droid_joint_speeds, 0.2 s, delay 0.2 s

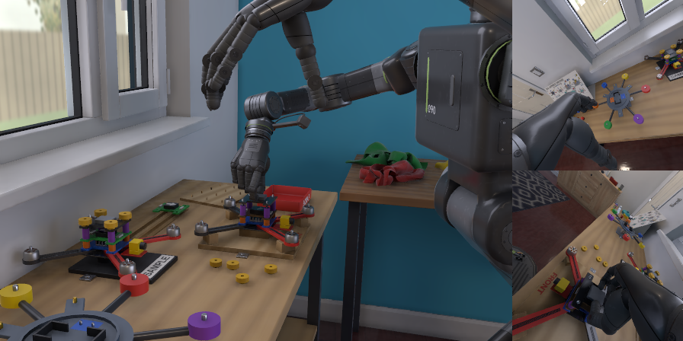R joints 60 60 -69 112 88 -54 -26, 411 -177 850, 0 0 -100, 33 94 0, 11, tips 17 28 107, 17 65 108, 6 44 65, -9 40 58, -21 40 53. L joints 96 75 -59 108 81 -90 30, 449 386 1136, 0 0 -100, -100 0 0, 96, tips 15 12 123, 21 -106 124, 4 -106 125, -13 -107 122, -28 -104 102. Torso joints 277. Camera 509 978 1194, -8 -97 -23, -100 8 2

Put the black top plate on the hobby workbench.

[0.35, -0.36, -0.14, 0.00, -0.15, -0.14, 0.47, 1.00, 0.000, 0.000, 0.000, 0.000, 0.000, 0.000, 0.000, 0.005, -0.008, 0.000, 0.000, 0.000, 0.000, 0.000, 0.000, 0.01, -0.01, 0.01, -0.01, 0.00, -0.01, -0.01, 0.00, 0.000, 0.000, 0.000, 0.000, 0.000, 0.000, 0.000, 0.000, 0.000, 0.000, 0.000, 0.000, 0.000, 0.000, 0.000, -0.005]
